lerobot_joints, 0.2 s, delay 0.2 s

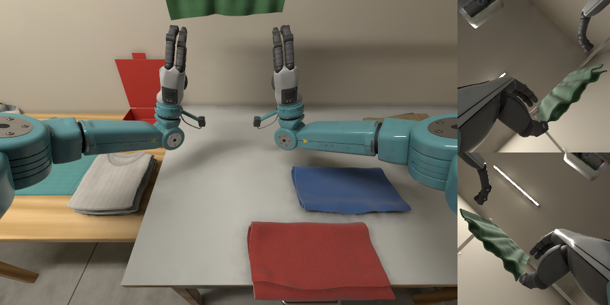R joints 96 23 -115 71 -84 -99 131, 642 -107 1182, 77 13 63, -64 16 75, 44, tips 15 18 124, 21 76 125, 4 77 125. L joints 96 22 -115 71 -83 -99 131, 643 108 1181, 76 -14 63, 64 15 -75, 45, tips 15 -17 124, 21 -77 126, 5 -77 125. Torso joints 243. Base. Head 0 45. Camera 177 2 1300, 71 0 -71, 0 -100 0
{"right_j1.pos": 95.9, "right_j2.pos": 22.9, "right_j3.pos": -114.5, "right_j4.pos": 71.2, "right_j5.pos": -83.6, "right_j6.pos": -98.8, "right_j7.pos": 130.8, "right_grip.pos": 46, "right_thumb_x.pos": 15.2, "right_thumb_y.pos": 17.5, "right_thumb_z.pos": 124.3, "right_index_x.pos": 20.8, "right_index_y.pos": 76.1, "right_index_z.pos": 125.2, "right_middle_x.pos": 4.4, "right_middle_y.pos": 76.7, "right_middle_z.pos": 125.2, "left_j1.pos": 96.0, "left_j2.pos": 22.3, "left_j3.pos": -114.9, "left_j4.pos": 70.7, "left_j5.pos": -83.2, "left_j6.pos": -98.9, "left_j7.pos": 131.5, "left_grip.pos": 47, "left_thumb_x.pos": 15.2, "left_thumb_y.pos": -16.9, "left_thumb_z.pos": 124.2, "left_index_x.pos": 21.0, "left_index_y.pos": -76.8, "left_index_z.pos": 125.6, "left_middle_x.pos": 4.6, "left_middle_y.pos": -76.8, "left_middle_z.pos": 124.8, "t1.pos": 243.2, "forward.pos": 0.0, "left.pos": 0.0, "turn_left.pos": 0.0, "pan.pos": 0.1, "tilt.pos": 45.0}

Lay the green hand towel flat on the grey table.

{"right_j1.pos": 95.9, "right_j2.pos": 23.0, "right_j3.pos": -114.5, "right_j4.pos": 71.2, "right_j5.pos": -83.6, "right_j6.pos": -98.7, "right_j7.pos": 130.8, "right_grip.pos": 46, "right_thumb_x.pos": 15.3, "right_thumb_y.pos": 17.3, "right_thumb_z.pos": 124.3, "right_index_x.pos": 20.8, "right_index_y.pos": 76.2, "right_index_z.pos": 125.2, "right_middle_x.pos": 4.5, "right_middle_y.pos": 76.2, "right_middle_z.pos": 125.0, "left_j1.pos": 96.0, "left_j2.pos": 22.3, "left_j3.pos": -114.9, "left_j4.pos": 70.7, "left_j5.pos": -83.2, "left_j6.pos": -98.9, "left_j7.pos": 131.4, "left_grip.pos": 47, "left_thumb_x.pos": 15.3, "left_thumb_y.pos": -16.7, "left_thumb_z.pos": 124.3, "left_index_x.pos": 21.0, "left_index_y.pos": -76.7, "left_index_z.pos": 124.8, "left_middle_x.pos": 4.6, "left_middle_y.pos": -76.4, "left_middle_z.pos": 124.8, "t1.pos": 243.2, "forward.pos": -0.6, "left.pos": -1.5, "turn_left.pos": 0.0, "pan.pos": 0.0, "tilt.pos": 44.8}
